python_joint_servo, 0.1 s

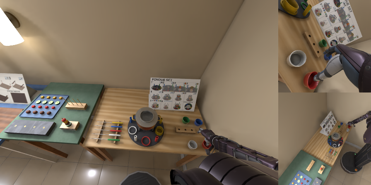R joints -48 62 -1 87 -18 -13 74, 230 -509 109, -2 -25 -97, 100 -8 0, 72, tips 12 -3 105, 20 81 106, 5 82 105, -8 34 56, -18 33 50. Torso joints 901. Base. Head -17 47. Camera 125 -28 822, 65 -20 -73, -29 -96 0
arm.servo_j([-0.840, 1.081, -0.019, 1.526, -0.307, -0.225, 1.292])
arm.gripper.move(0.072)
arm.move_thumb(0.012, -0.003, 0.105)
arm.move_index(0.020, 0.081, 0.106)
arm.move_middle(0.005, 0.082, 0.105)
arm.move_ring(-0.008, 0.034, 0.056)
arm.move_little(-0.018, 0.033, 0.050)
torso.move(0.901)
base.move(0.000, 0.000, 0.000)
head.move(-0.299, 0.821)

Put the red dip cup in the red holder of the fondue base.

arm.servo_j([-0.794, 0.982, 0.032, 1.335, -0.397, -0.082, 1.237])
arm.move_thumb(0.012, -0.004, 0.105)
arm.move_index(0.020, 0.082, 0.105)
arm.move_middle(0.005, 0.081, 0.105)
